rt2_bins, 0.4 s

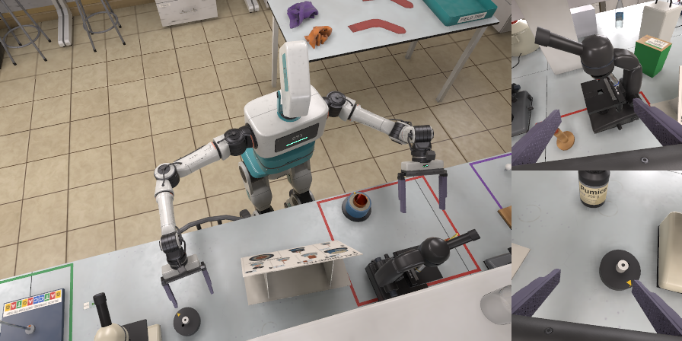R 518 -623 100, 54 -3 -84, -7 -100 -1, 127. L 636 235 317, 73 -27 -63, -35 -94 0, 128. Base. Camera 893 -500 1449, -49 20 -85, 42 91 -3

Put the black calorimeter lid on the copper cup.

0 148 90 114 128 129 108 3 128 128 128 128 128 128 0 128 128 128
